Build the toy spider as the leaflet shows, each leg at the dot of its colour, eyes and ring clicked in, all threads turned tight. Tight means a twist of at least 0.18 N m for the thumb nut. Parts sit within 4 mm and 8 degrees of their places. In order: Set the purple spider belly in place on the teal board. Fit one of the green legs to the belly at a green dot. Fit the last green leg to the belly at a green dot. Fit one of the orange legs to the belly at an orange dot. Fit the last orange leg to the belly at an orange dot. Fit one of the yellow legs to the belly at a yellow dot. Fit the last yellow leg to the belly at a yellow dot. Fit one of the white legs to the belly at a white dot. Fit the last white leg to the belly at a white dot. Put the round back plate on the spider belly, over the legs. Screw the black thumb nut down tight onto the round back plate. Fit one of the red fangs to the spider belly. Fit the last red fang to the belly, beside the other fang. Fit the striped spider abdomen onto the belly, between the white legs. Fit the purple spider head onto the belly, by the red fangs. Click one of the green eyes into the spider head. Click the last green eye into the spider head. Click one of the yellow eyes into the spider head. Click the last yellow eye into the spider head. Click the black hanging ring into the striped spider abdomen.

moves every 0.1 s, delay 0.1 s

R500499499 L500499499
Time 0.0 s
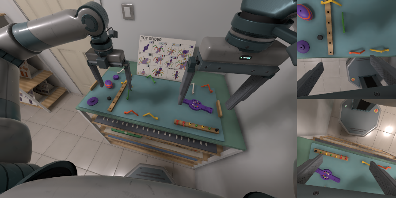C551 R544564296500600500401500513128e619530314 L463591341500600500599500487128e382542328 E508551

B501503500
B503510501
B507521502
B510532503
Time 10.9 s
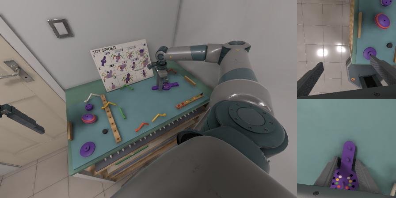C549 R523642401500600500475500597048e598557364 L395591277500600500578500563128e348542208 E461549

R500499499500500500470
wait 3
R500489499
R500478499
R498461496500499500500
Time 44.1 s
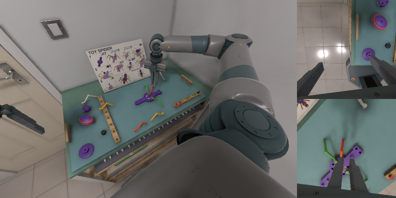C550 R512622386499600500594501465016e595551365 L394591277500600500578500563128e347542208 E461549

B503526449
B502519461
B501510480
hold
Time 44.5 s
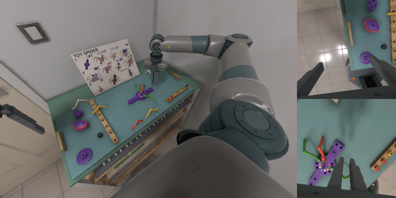C549 R513621386499600501594501465016e596551366 L395591277500600500578500563128e348542209 E461549

hold
hold
hold
hold
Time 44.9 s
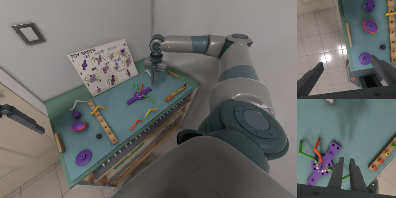C549 R512622386499600500594501465016e596551365 L395591277500600500578500563128e348542208 E461549

hold
hold
hold
R498499494500494500511
R495499487500487500500
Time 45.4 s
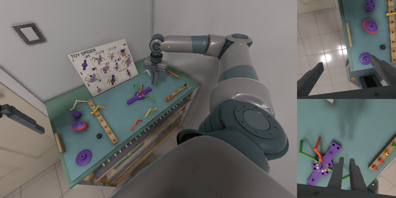C549 R512622386499600500594501465016e596551365 L395591277500600500578500563128e348542208 E461549

R489499474500473500500
R484499463500459500500
R480499453500448500500
R478498448499441500500e478498509
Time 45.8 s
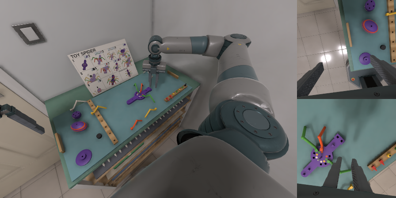C549 R509622380499600500600501490027e594552366 L395591277500600500578500563128e348542208 E461549

R477498445499438499500e473496512
R476499444499436499500
R476499444499436499500
R476499444499436499500
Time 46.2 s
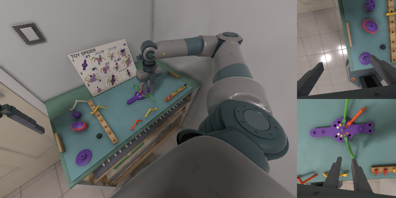C549 R502622362500600500582500557027e586551370 L395591277500600500578500563128e348542208 E461549

R476499444499437500500e456500514
R476499444499437500500e450498513
R477499444499437500500e444498511
R477500444500437499500e439500511
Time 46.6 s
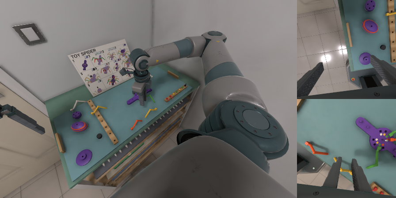C549 R494622344501600500522500597027e572551374 L395592277500600500578500563128e348542208 E461549

R477499447500439499500e439499509
R479500451500444500500e439500504
R483504460500454500500e449504502
R488509469500465500500e460508500
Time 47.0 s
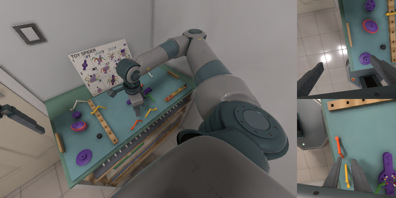C549 R486621326502600502453499588027e551550377 L395591277500600500577500563128e348542209 E461549

R493513480499478500500e476512499
R497513489499488500500e489511500
R499509495
hold
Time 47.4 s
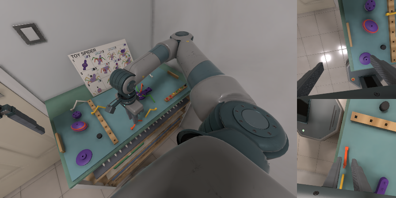C549 R483625318502600502427500568027e541553377 L395591277500600500578500563128e348542209 E461549

hold
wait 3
R501499500
R501499501
hold
